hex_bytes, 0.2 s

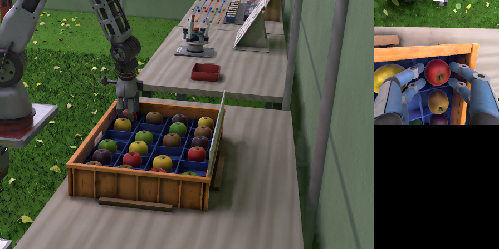R -161 723 1982, 4 96 26, 13 -27 96, 49, tips 18 -32 147, 18 33 147, -18 33 147, -18 -32 146. Base. Camera 797, 2 35 93, 100 -6 0

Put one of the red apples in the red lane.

8017FF828800800800AF78008288008007DB8008007DB8008008337FE800800800
